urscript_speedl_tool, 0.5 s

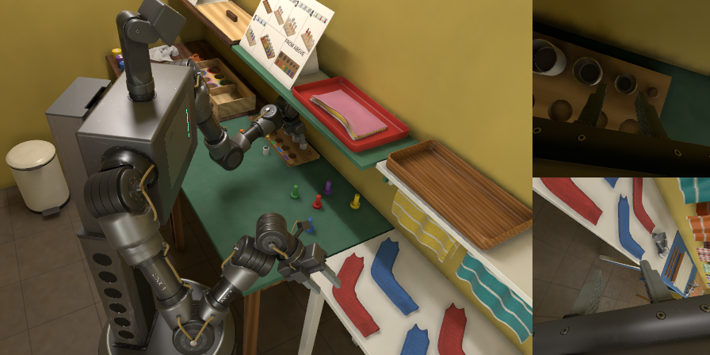R 189 885 624, 68 72 -14, 71 -69 -15, 50. L 196 1084 1508, 36 91 23, 54 0 -84, 40. Base. Camera 1155, 3 66 75, 100 -5 0

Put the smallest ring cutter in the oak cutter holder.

speedl(in_tool([0.000, 0.000, 0.000, 0.00, 0.00, 0.00]), a=5) # right
rq_move(138) # right
speedl(in_tool([-0.143, -0.068, -0.076, 0.02, 0.01, -0.04]), a=5) # left
rq_move(162) # left
set_base([0.000, 0.000, 0.000])
